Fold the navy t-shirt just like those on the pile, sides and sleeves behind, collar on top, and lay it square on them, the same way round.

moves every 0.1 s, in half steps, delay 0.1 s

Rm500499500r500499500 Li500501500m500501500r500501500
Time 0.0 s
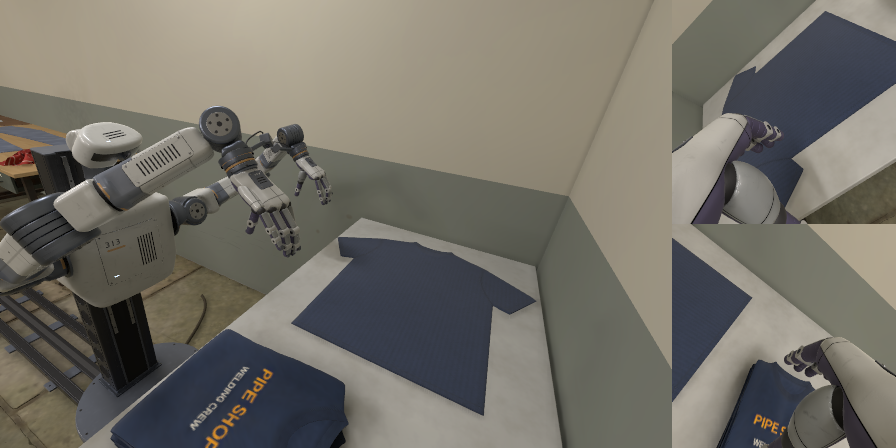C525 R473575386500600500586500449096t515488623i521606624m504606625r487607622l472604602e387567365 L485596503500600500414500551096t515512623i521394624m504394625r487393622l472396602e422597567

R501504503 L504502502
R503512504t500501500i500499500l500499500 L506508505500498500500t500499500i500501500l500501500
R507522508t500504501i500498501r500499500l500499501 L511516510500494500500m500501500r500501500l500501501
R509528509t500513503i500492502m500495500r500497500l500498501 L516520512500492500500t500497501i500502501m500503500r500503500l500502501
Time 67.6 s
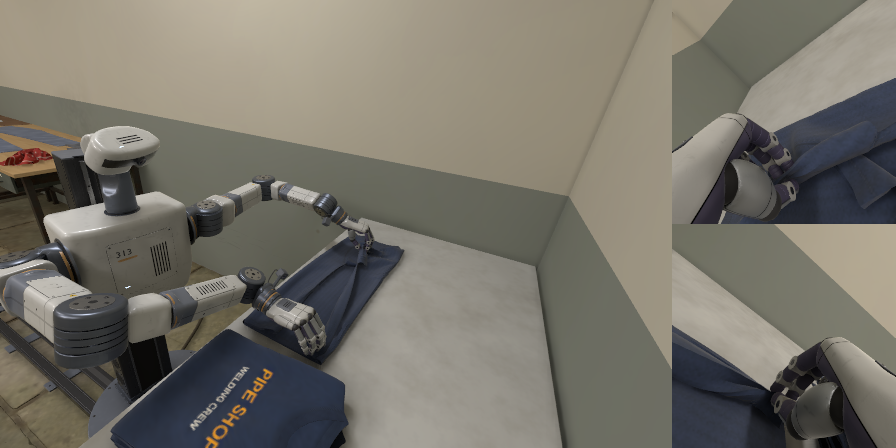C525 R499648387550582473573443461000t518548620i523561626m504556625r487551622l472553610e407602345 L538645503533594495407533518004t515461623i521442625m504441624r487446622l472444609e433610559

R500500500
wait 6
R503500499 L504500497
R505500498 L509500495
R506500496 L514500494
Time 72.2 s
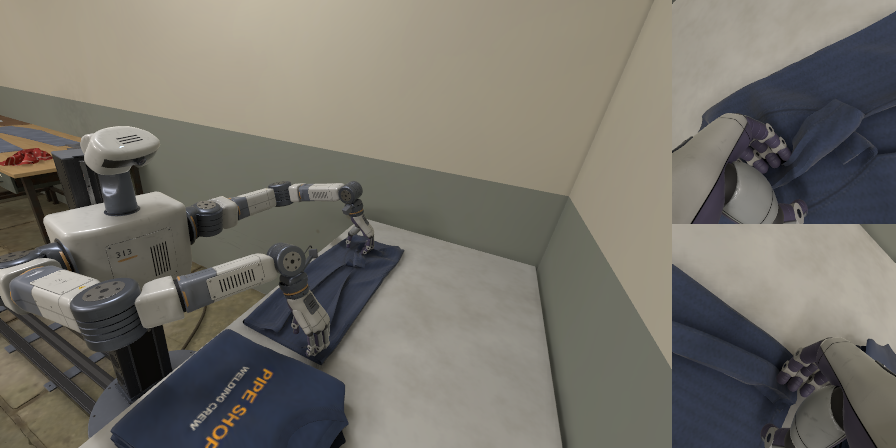C525 R493646391479597511585524454044t515517624i521576625m504577625r487577622l472579610e411600353 L532645504474596506407473524044t515483624i521424625m504424625r487423622l472421609e453612548

R484502510 L482500505
R485502508 L482500505
R485500508 L484500505
R488500507 L485500504
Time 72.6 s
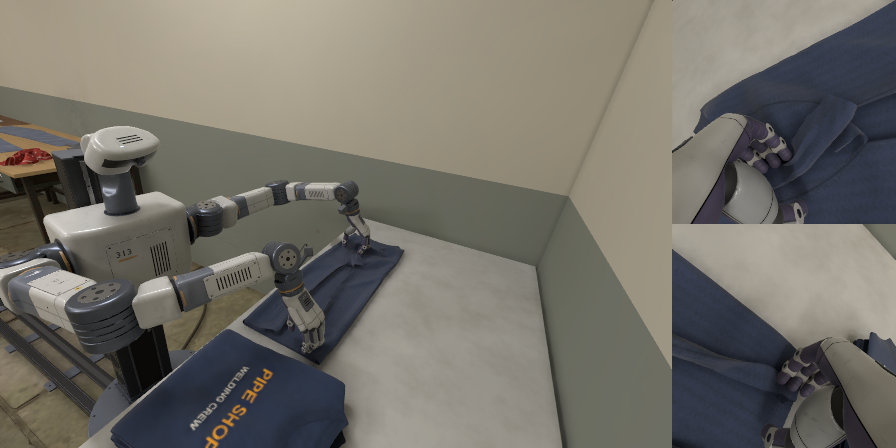C525 R490647393479597511586524454044t515517624i521576625m504577625r487577622l472579610e410600351 L528646505474596506407473524044t515483624i521424625m504424625r487423622l472421609e450611550

R491500505 L490500502
hold
hold
hold
R498500504 L497500501
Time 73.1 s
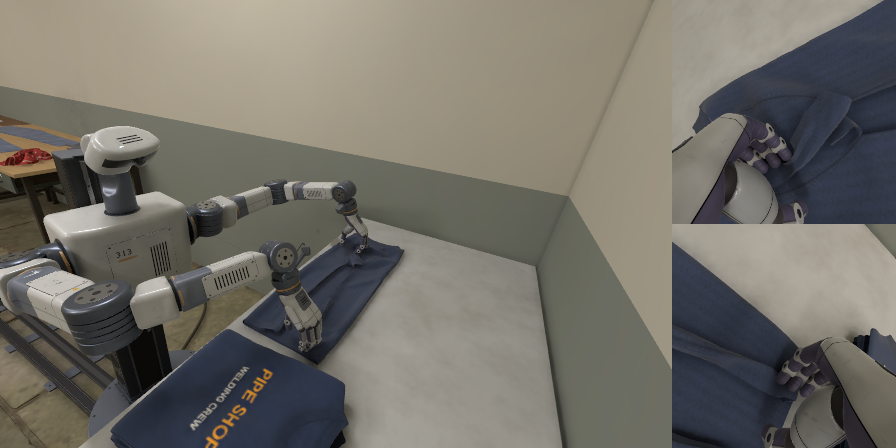C525 R488647394479597511586524454044t515517624i521576625m504577625r487577622l472579610e409599350 L526646506474596506407473524044t515483624i521424625m504424625r487423622l472421609e448611552

R494500508 L492500503502500501500
R491500509 L487502503
R491500509 L486502502
R489500508 L486502502
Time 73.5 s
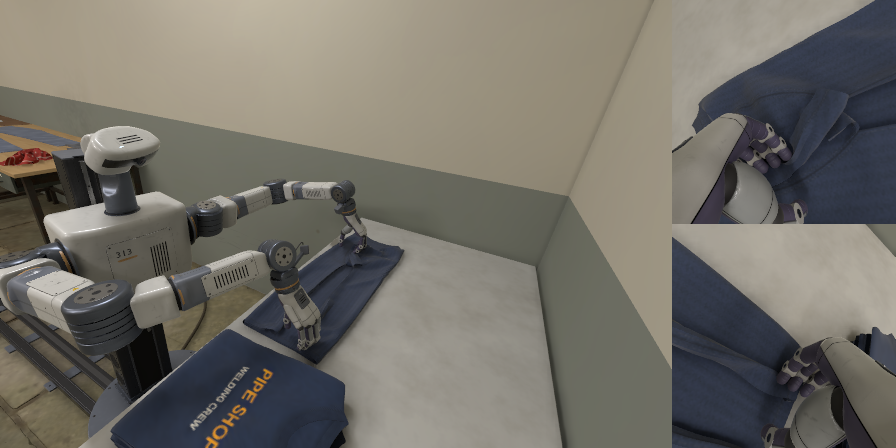C525 R487647395479597511586524454044t515517624i521576625m504577625r487577622l472579610e409599350 L524646506473596507407472524044t515483624i521424625m504424625r487423622l472421609e447611552

R488500510 L486500502
R488500510501500503500 L485500504
R488500510 L483500503
R487500509 L480500504
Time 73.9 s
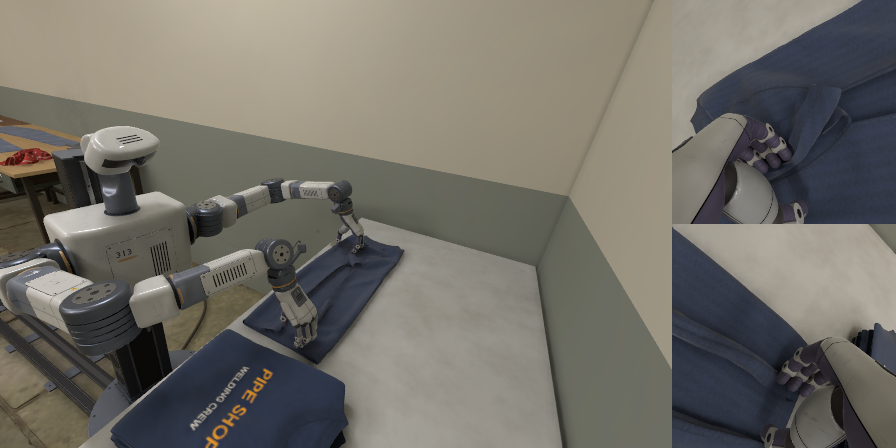C525 R485647397478597512585524454044t515517624i521576625m504577625r487577622l472579610e409599350 L521646507473596507407472524044t515483624i521424625m504424625r487423622l472421609e445610554

R486500511 L479500503
R484500510 L478500505e484506510
R486500511 L478500505
R486500511 L479500506
